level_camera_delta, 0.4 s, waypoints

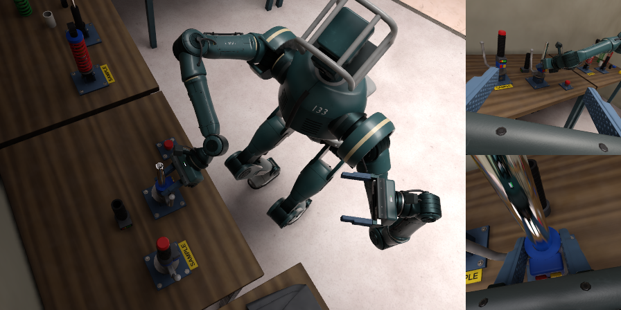R -98 1115 473, -73 57 -38, -46 1 89, 41. L 387 924 380, -99 7 13, 13 0 99, 110. Base. Camera 1227, 9 88 46, 99 -10 0

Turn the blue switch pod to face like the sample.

R500500500500500500516 L500500500 B500500500
